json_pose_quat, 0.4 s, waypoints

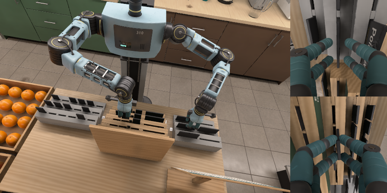R 454 10 1014, 0 0 -100, -100 7 0, 0, tips 19 -9 130, 19 8 131, -19 9 130, -19 -7 130. L 434 375 946, 0 0 -100, 100 -7 0, 19, tips 19 18 131, 19 -18 131, -19 -18 131, -19 18 131. Base. Camera 858 76 1754, -58 3 -82, -8 99 9
{"right": {"position": [0.454, 0.010, 1.014], "rotation": [0.003, 0.683, -0.731, -0.001], "gripper": 0.000, "thumb": [0.019, -0.009, 0.130], "index": [0.019, 0.008, 0.131], "middle": [-0.019, 0.009, 0.130], "ring": [-0.019, -0.007, 0.130]}, "left": {"position": [0.434, 0.375, 0.946], "rotation": [0.002, 0.731, 0.682, 0.000], "gripper": 0.019, "thumb": [0.019, 0.018, 0.131], "index": [0.019, -0.018, 0.131], "middle": [-0.019, -0.018, 0.131], "ring": [-0.019, 0.018, 0.131]}, "base": [0.000, 0.000, 0.000]}

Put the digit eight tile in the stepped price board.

{"right": {"position": [0.455, 0.010, 1.013], "rotation": [0.000, 0.683, -0.731, -0.001], "thumb": [0.019, 0.001, 0.125], "index": [0.019, -0.010, 0.122], "middle": [-0.019, -0.008, 0.122], "ring": [-0.019, 0.010, 0.122]}, "left": {"position": [0.434, 0.375, 0.945]}}
